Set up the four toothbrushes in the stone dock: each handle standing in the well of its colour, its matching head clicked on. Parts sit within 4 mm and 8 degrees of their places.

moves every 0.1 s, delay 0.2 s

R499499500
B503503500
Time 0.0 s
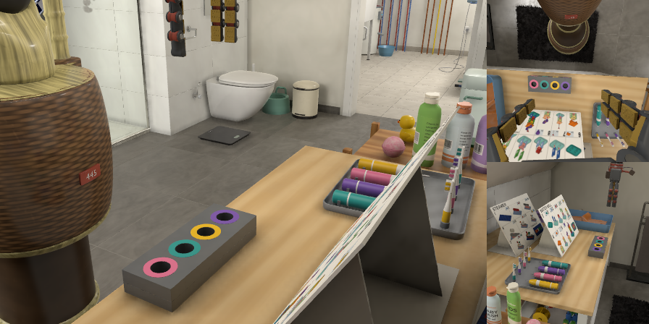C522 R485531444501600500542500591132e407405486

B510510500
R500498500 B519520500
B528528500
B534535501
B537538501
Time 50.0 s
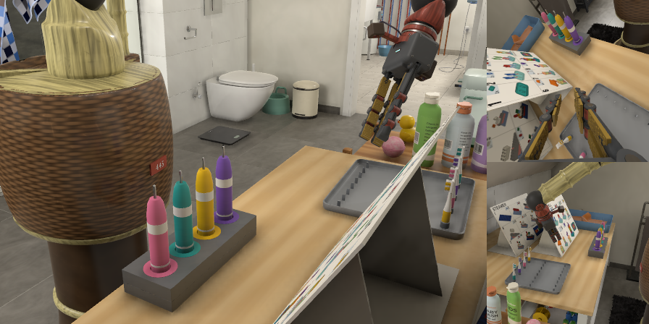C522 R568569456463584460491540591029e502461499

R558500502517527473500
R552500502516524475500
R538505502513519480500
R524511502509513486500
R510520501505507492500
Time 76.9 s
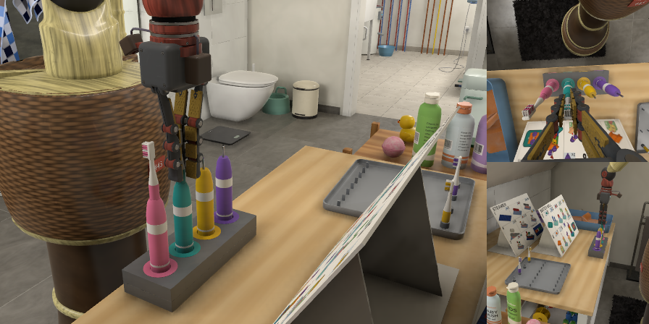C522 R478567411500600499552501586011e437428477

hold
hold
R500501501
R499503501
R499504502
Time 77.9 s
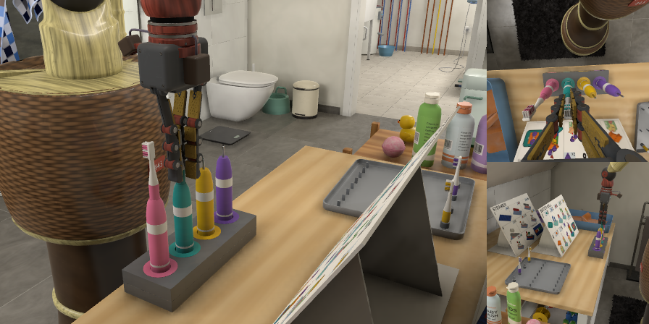C522 R478567411501600499552500586011e437428477

hold
hold
hold
hold
R499494501
R500488501
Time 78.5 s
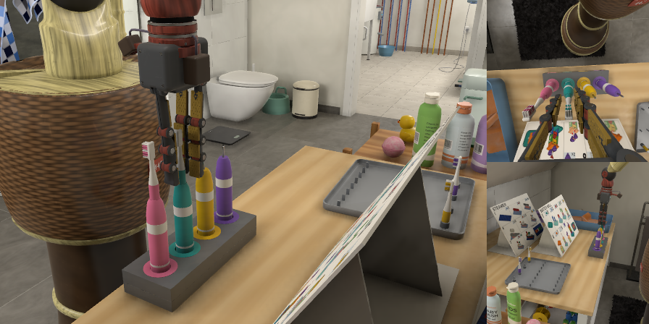C522 R478567411500600499552500586029e437428477

R500472501e493494512
R500459501
R500449501
R501449501
R507461502
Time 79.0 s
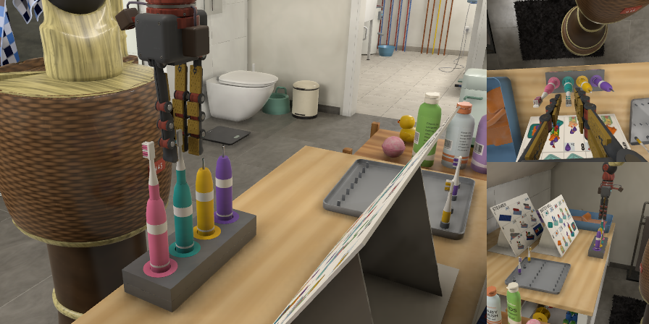C522 R478553411501600499552501586029e432423484

R516477505500499501500
R531490510
R545496514
R557499518
R564499520
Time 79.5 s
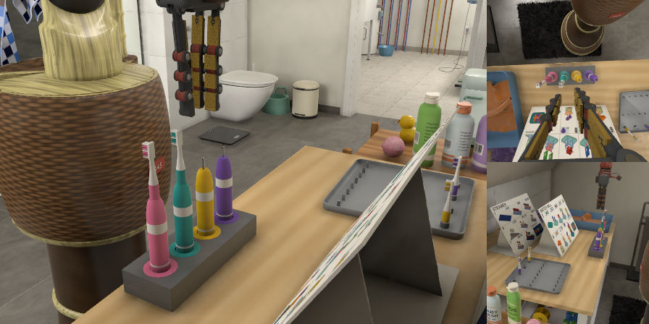C522 R489542414500600499551501586029e435421486

R567498522501499499500
R568498522
R568498522500499499500
R568499521500499499500
R568499521
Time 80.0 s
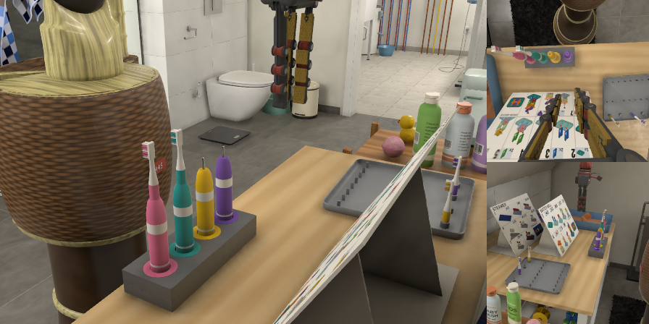C522 R523542424499600499550501587029e451425483

R568501521
R568508521
R568516520500499498500
R568528521
R567536520
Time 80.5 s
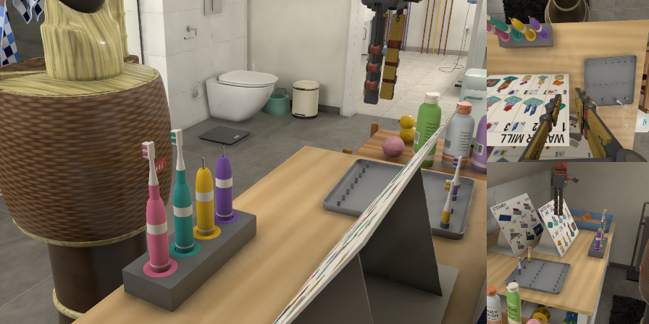C522 R555545433499600499550501587029e469433481

R563541519500499499500
R556541517
R543541513500499498500
R528540509
R513536503
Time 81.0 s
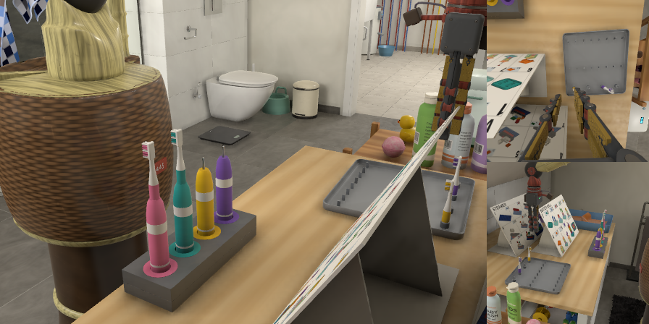C522 R589566443498600500548501588029e498459480

R503529500
R498519499
R498508499
R499502499
hold
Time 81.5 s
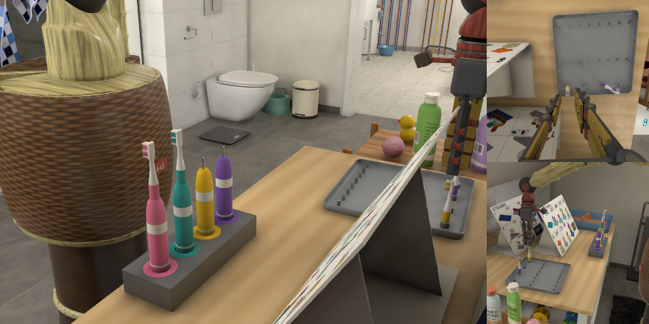C522 R593579444499600500548501588029e502467479

hold
hold
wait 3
R497497499
hold
hold
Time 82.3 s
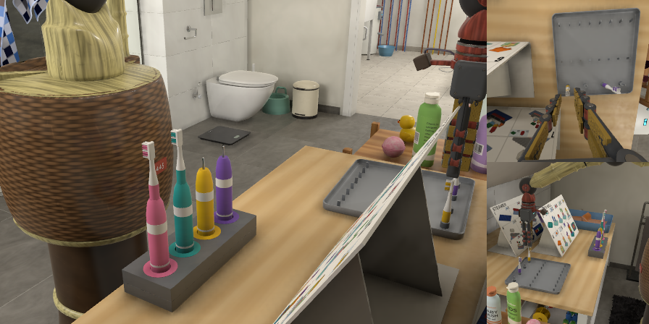C522 R593579444500600500548500588029e502467479

hold
hold
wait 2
R500501498
R501506498
R500517498501500500500
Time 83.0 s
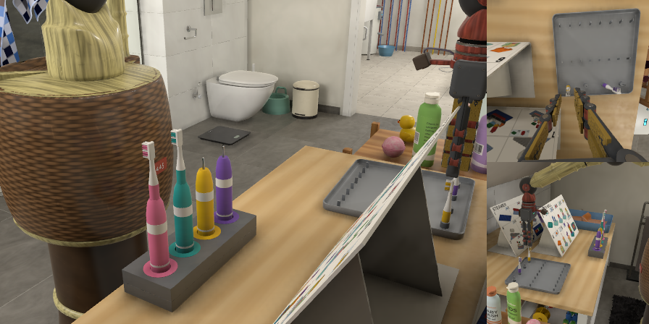C522 R593579444500600500548500588029e502467479

R499527499
R498533500
R498534500
R498531501
R498527500
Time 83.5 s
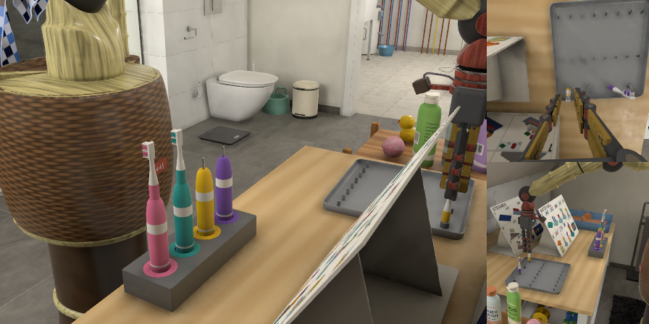C522 R593591443499600501548500588029e505474477

R498517500
R498508500500500499472
hold
hold
R499498499
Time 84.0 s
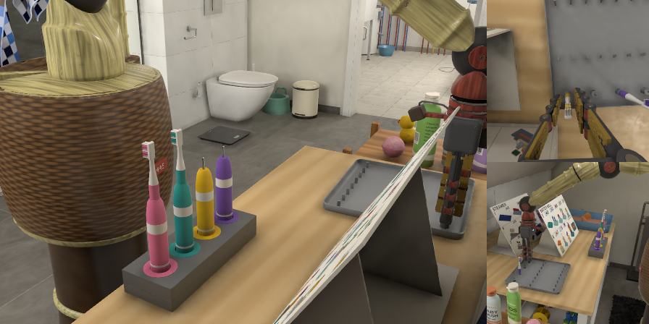C522 R593602444500600500548500588029e507481477

hold
hold
hold
hold
R498497500
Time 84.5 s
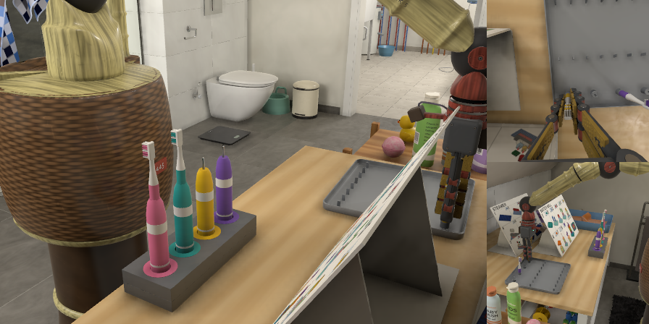C522 R593602443500600500548500588012e507481477

R498493500
R499487500
R499472500
R499458500
R499445499
